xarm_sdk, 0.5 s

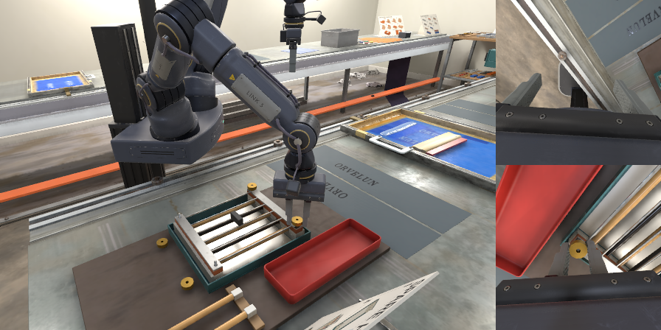R 466 -476 76, 0 0 -100, -100 8 0, 26. L 442 57 331, 0 0 -100, 0 -100 0, 110. Base. Camera 440 -1064 544, -13 87 -48, 99 13 -3
right.set_servo_cartesian([466.0, -476.0, 75.7, -179.8, 0.0, -94.5])
right.set_gripper_position(199)
left.set_servo_cartesian([442.0, 57.2, 330.5, -179.9, 0.1, 0.0])
left.set_gripper_position(850)
base.move(0.0, 0.0, 0.0)

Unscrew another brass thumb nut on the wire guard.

right.set_servo_cartesian([466.1, -476.5, 75.5, -179.8, -0.1, -25.7])
right.set_gripper_position(0)
left.set_servo_cartesian([441.9, 56.9, 330.4, -180.0, 0.1, 0.0])
